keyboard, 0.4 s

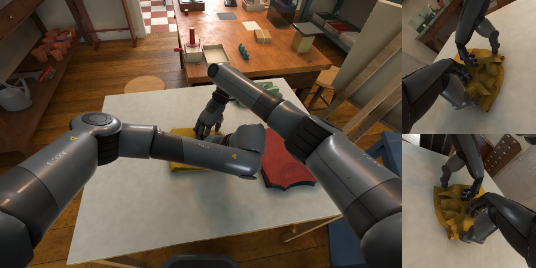R 40 579 455, 0 100 -2, -69 -1 -72, 50, tips 17 13 124, 27 80 125, 6 80 124, -16 80 121. L 48 578 354, 0 100 0, 83 0 -56, 50, tips 17 -13 124, 27 -80 125, 6 -80 125, -16 -80 121. Base. Head 0 52. Camera 1353, 0 79 62, 100 0 0

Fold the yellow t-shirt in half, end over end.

R> a1 f1 w3 L> s3
